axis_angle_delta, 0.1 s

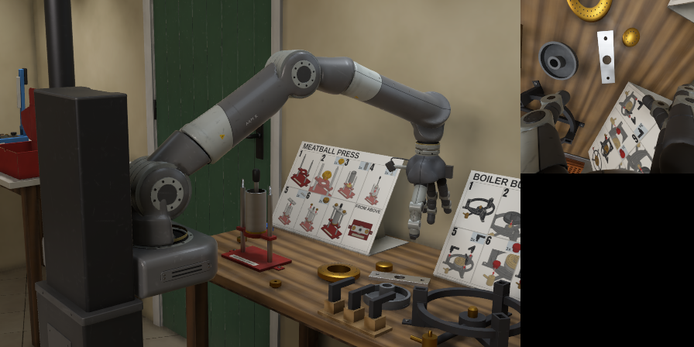R 742 -145 162, -2 -1 -100, 92 39 -2, 130, tips 0 -78 176, 30 119 162, 0 74 178, -30 125 157. Base. Camera -641 -1217 654, 61 76 -21, 78 -62 0

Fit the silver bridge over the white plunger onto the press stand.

position: -0.6 1.3 -1.7; rotation: 0.69 -0.72 0.01 0.7; gripper: 11.4; thumb: 0.0 0.6 0.0; index: 0.0 0.5 -0.5; middle: 0.0 -1.2 0.0; ring: 0.0 -0.1 0.1
base: 0.0 0.0 0.0
